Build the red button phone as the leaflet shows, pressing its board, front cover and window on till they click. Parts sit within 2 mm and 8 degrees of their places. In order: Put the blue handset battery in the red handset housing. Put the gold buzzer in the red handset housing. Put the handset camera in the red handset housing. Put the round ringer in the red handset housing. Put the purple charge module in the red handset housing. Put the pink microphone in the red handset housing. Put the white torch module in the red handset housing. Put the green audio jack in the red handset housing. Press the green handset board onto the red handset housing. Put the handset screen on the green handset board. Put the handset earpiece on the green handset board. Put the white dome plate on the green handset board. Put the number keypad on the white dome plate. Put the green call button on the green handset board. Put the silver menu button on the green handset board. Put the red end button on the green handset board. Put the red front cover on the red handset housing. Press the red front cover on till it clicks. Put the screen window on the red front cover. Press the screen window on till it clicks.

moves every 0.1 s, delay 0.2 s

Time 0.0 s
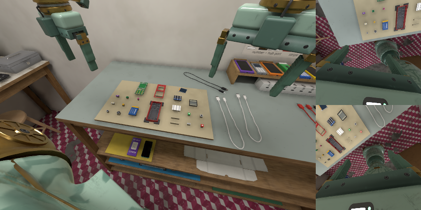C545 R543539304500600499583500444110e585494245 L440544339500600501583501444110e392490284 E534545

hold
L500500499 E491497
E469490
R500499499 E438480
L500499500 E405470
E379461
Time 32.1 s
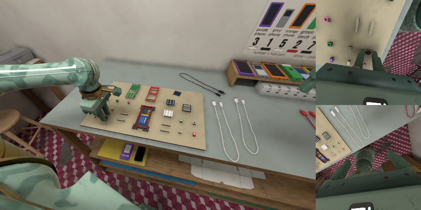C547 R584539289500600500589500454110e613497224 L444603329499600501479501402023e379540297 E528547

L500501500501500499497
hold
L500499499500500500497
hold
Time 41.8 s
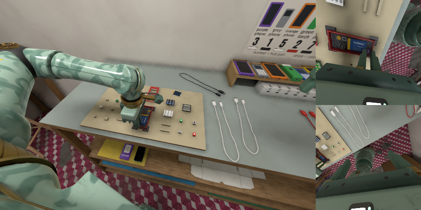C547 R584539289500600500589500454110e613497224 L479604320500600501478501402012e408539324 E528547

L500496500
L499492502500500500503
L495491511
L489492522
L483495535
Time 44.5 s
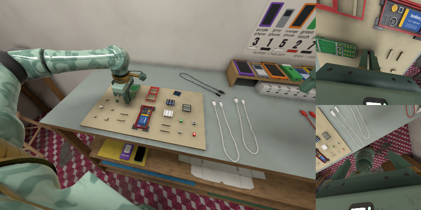C547 R584539289500600500589500454110e613497224 L464604353500600501479501402007e399541319 E528547

L501490498
L505490490
L511492481
L517494472
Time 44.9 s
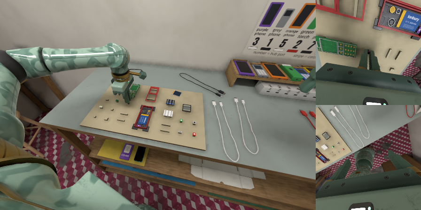C547 R584539289500600499589500454110e613497224 L464602352500600501479501402007e399540319 E528547

L522496466e508494506
L524497463
L523499462
L523500462
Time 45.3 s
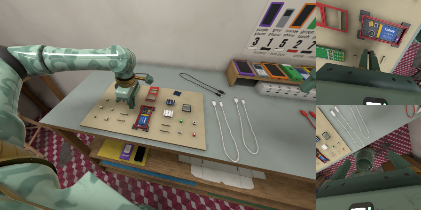C547 R584538289500600499589500454110e613497224 L472599339500600502479502402007e401538321 E528547

L523500463
L519504470
L513507478
L506508489
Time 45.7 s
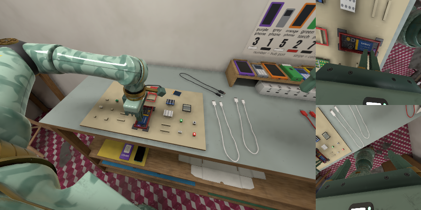C547 R584538289500600499589500454110e613497224 L483600323500600502479502402007e409537325 E528547

L502507496
L500504499
hold
L499500500
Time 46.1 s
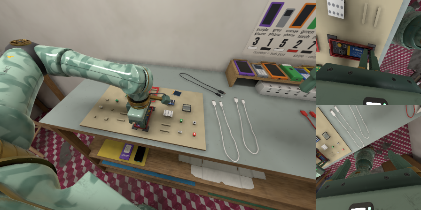C547 R584538289500600500589500454110e613497224 L485603319500600501479501402007e414538327 E528547

hold
hold
hold
L500500499500500500505
hold
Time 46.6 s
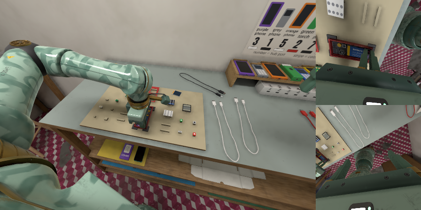C547 R584538289500600500589500454110e613497224 L485603319500600501479501402007e414539327 E528547

L500499500
L500499500
hold
hold
L500496499
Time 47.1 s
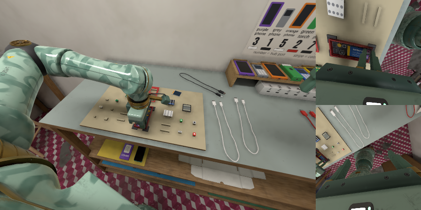C547 R584538289500600500589500454110e613497224 L485603319500600501479501402012e414539327 E528547

L499492500500500500503
L492493504
L483496508
L472496513
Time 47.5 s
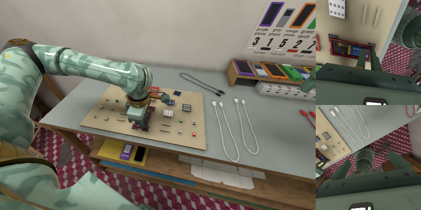C547 R584538289500600500589500454110e613497224 L484601319500600501479501402015e413538327 E528547

L464495518
L460497520
L459499520
L458500520
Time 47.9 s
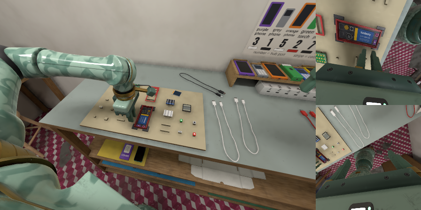C547 R584538289500600500589500454110e613497224 L471599326501600501479501402015e401538320 E528547

L458500521
L458499521
L458500521
L460501520
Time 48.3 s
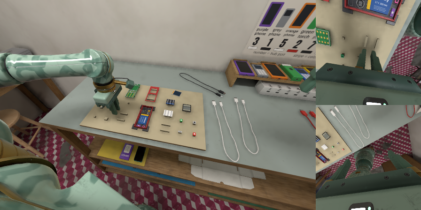C547 R584538289500600500589500454110e613497224 L452600335500600501479501402015e387539308 E528547

L465503517
L474504513
L482504509
L491504505
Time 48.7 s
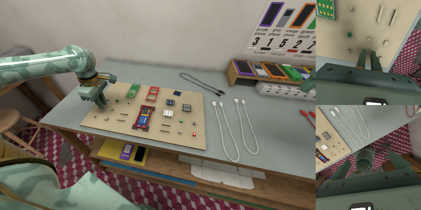C547 R584538289500600500589500454110e613497224 L436601343500600500479500402015e380540298 E528547

L498504501
L500503499
hold
L500500500
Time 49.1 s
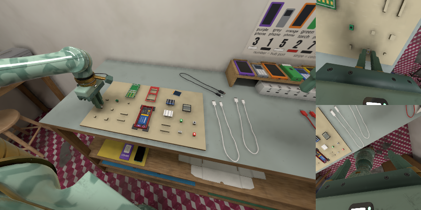C547 R584538289500600500589500454110e613497224 L432602345500600501479500402015e378540297 E528547

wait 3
L500502499
L500505500501501500497
hold
L500501499
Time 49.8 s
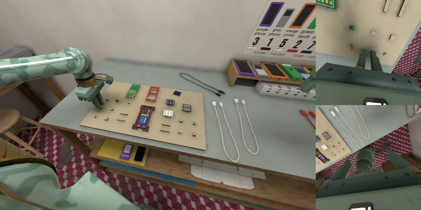C547 R584538289500600500589500454110e613497224 L432603345500600501479501402015e378540297 E528547

L500500499500500500497
hold
L500499500500500500497
hold
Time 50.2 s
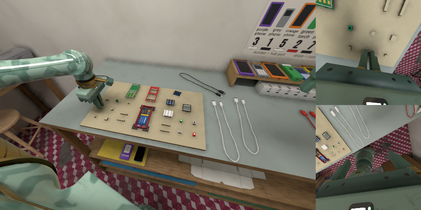C547 R584538289500600500589500454110e613497224 L432604345500600501478501402008e378540297 E528547

hold
hold
hold
L500495499
L502490499
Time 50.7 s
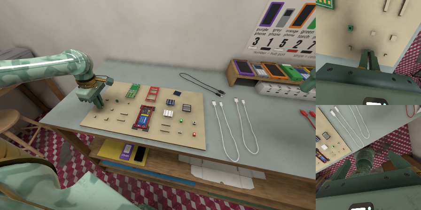C547 R584538289500600500589500454110e613497224 L432604345500600501478501402007e378540297 E528547

L510491499
L520493500
L532494500
L543494499e523496530
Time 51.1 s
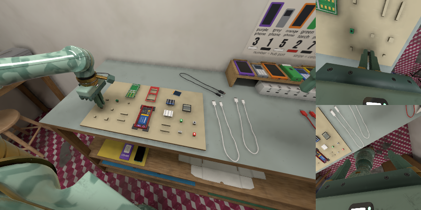C547 R584538289500600500589500454110e613497224 L436601345500600501478501402007e379540298 E528547

L548496498
L550498498
L550500498
L550500499
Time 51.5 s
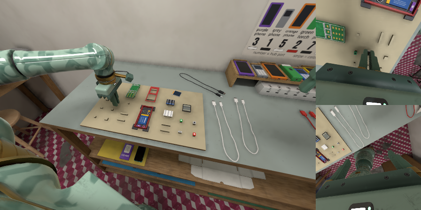C547 R584539289500600500589500454110e613497224 L455600345499600502478501402007e389539310 E528547

L547501499
L542502499e536496521
L532504499
L521505500500499499500
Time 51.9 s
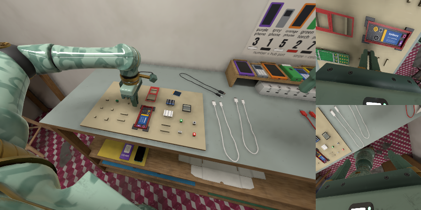C547 R584539289500600500589500454110e613497224 L476600344499600501478501402007e405538323 E528547

L510507499
L503506499
L500503500
L499501500
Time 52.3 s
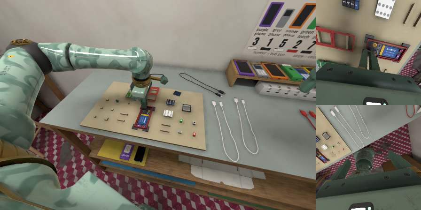C547 R584539289500600500589500454110e613497224 L485603344500600501479501402007e414538328 E528547

hold
hold
hold
L500500500500500500505
hold
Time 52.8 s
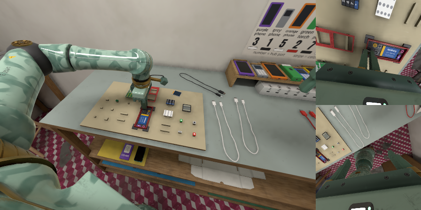C547 R584539289500600500589500454110e613497224 L484603344500600501479501402007e414539328 E528547

L500499499
L500499499
hold
hold
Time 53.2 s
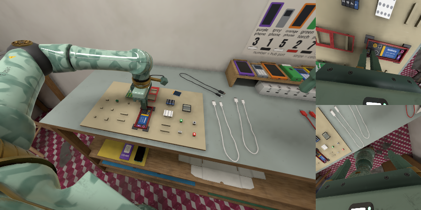C547 R584539289500600500589500454110e613497224 L485603344500600501479501402012e414539328 E528547

L500496500
L498492500500500500504
L490492502
L481494505
L471495509
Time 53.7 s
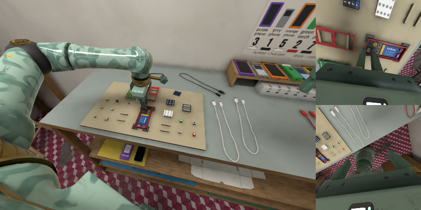C547 R584539289500600500589500454110e613497224 L484601345500600501479501402016e414538328 E528547

L464496512
L461498512
L460499512
L460499512
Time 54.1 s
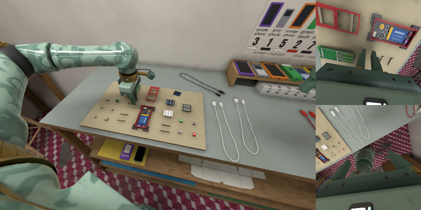C547 R584539289500600500589500454110e613497224 L470600349500600501479501402016e404538323 E528547

L462500511
L469504509
L478507507
L489507504
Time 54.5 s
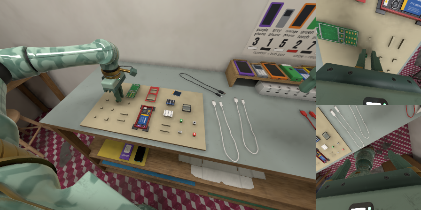C547 R584539289500600500589500454110e613497224 L453600354500600501479501402016e394539315 E528547

L496505501
hold
hold
L501500499
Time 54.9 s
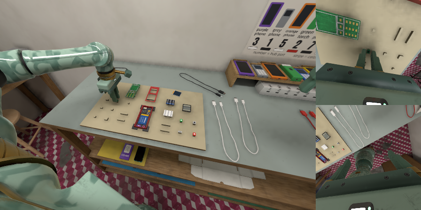C547 R584539289500600500589500454110e613497224 L449603356500600501479501402016e391540312 E528547

hold
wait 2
L500502500
L500504500500500500497
L499503500
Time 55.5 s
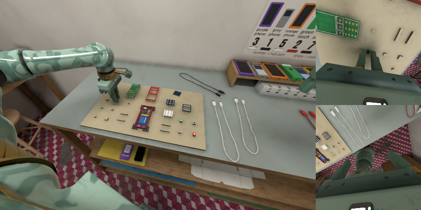C547 R584539289500600500589500454110e613497224 L449603355500600501479501402016e391540312 E528547

L499501500500501500497
hold
L500499500501500500497
hold
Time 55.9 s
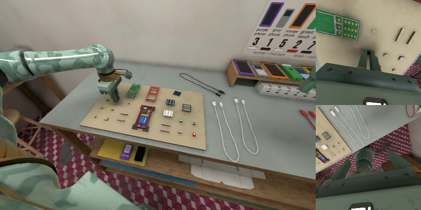C547 R584539289500600500589500454110e613497224 L449604356500600501479501402010e391540312 E528547

hold
L500500499
hold
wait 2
L500495500
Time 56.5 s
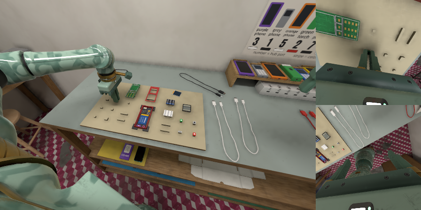C547 R584539289500600500589500454110e613497224 L449604356500600502479501402008e391540312 E528547

L502490499
L511490496
L522492493
L533494490
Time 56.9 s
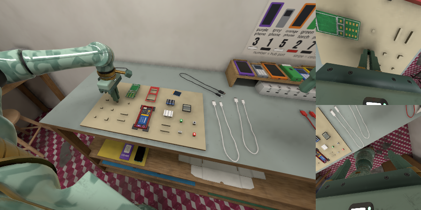C547 R584539289500600500589500454110e613497224 L450602355500600502479502402008e391540312 E528547

L541495487e525494520
L545497485
L545498485
L545499485499500500500
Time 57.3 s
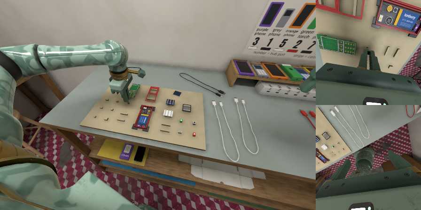C547 R584538289500600499589500454110e613497224 L465599351500600502479502402008e398538318 E528547

L543501486
L535504489
L525507492
L513508495
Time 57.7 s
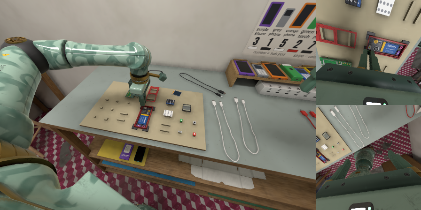C547 R584538289500600500589500454110e613497224 L485599345499600501479501402008e413537327 E528547

L503507498
L499504500
hold
hold
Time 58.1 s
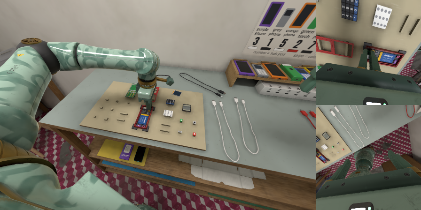C547 R584538289500600500589500454110e613497224 L490603343499600501479501402008e419538330 E528547

hold
hold
L500500499500500500505
hold
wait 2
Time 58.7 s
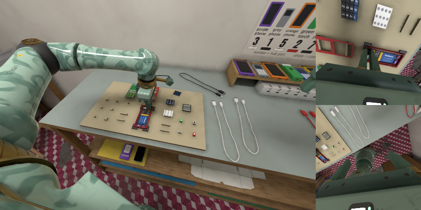C547 R584538289500600500589500454110e613497224 L490603343500600501479501402014e419538329 E528547

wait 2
L500496500
L499492501501500500513
L493492507
L487493516500500500500
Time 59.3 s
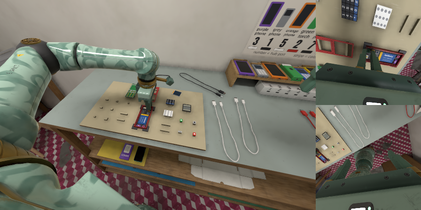C547 R584538289500600500589500454110e613497224 L490602343500600501479501402013e419538329 E528547

L480495525
L475496530
L473498532
L473499533
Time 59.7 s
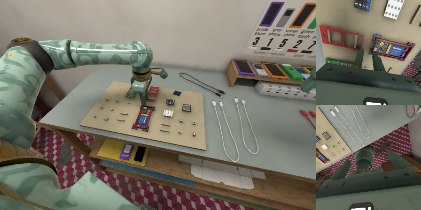C547 R584538289500600500589500454110e613497224 L483599352500600501479501402026e415537328 E528547

L473499533
L473500531
L478504525
L485508518
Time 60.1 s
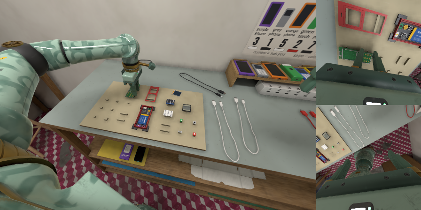C547 R584538289500600500589500454110e613497224 L471599366500600501479501402026e411539326 E528547

L493507509
L498505502
L500502500
hold
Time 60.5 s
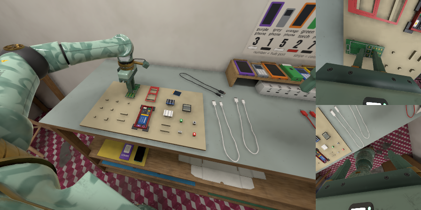C547 R584538289500600500589500454110e613497224 L465602373499600501479501402026e410540326 E528547

L500500499
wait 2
L500503500
L500506500500500499497
hold
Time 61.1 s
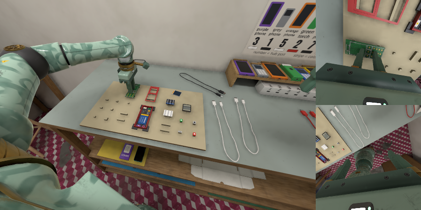C547 R584538289500600500589500454110e613497224 L465603373499600501479501402026e410541326 E528547

L499500500500500500500
L499500500500500500497
hold
L500500499500500500497
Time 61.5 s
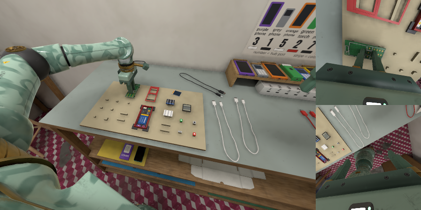C547 R584538289500600500589500454110e613497224 L465604373500600501479501402020e410542326 E528547

hold
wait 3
L500495500
L501491498
L505489488e495492497
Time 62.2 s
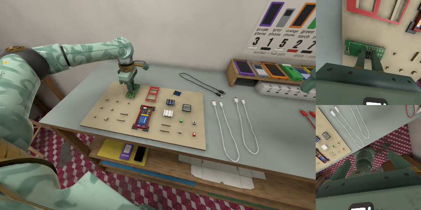C547 R584538289500600500589500454110e613497224 L465604373500600501479501402019e410541326 E528547

L510491476500500499500e493492496
L515492464
L519495455500500499500
L521497451500500498500
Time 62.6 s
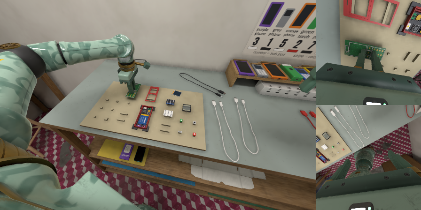C547 R584538289500600500589500454110e613497224 L468601368501600501479501402019e408539325 E528547

L521498450
L521499450500500498500
L521500452
L517503461499500498500
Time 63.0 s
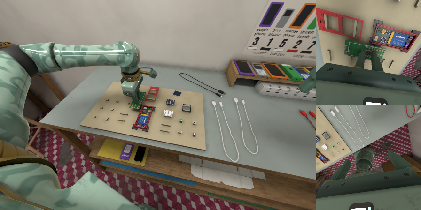C547 R584539289500600499589500454110e613497224 L476599347503600502479503402019e406538324 E528547

L512506472
L506507485
L502506495
L500504499
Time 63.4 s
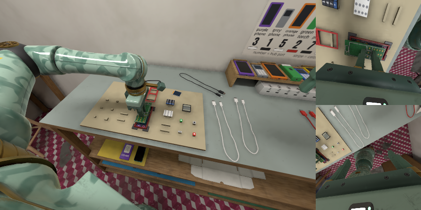C547 R584539289500600499589500454110e613497224 L484601331505600503479504402019e409539325 E528547

hold
hold
hold
hold
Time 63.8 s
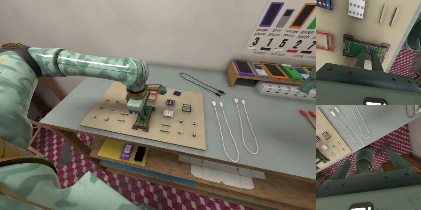C547 R584539289500600500589500454110e613497224 L484603329506600502479503402019e409540325 E528547

L500501499
L500502499
L500502499
L500502499500500499500
L499501499
L498501499
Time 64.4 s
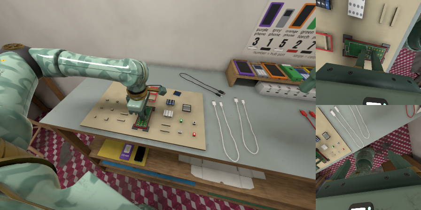C547 R584539289500600500589500454110e613497224 L485604329506600502479503402019e410540325 E528547

L497501498
L497501498500500501500
L498501499500500502500
L498501499499500503500
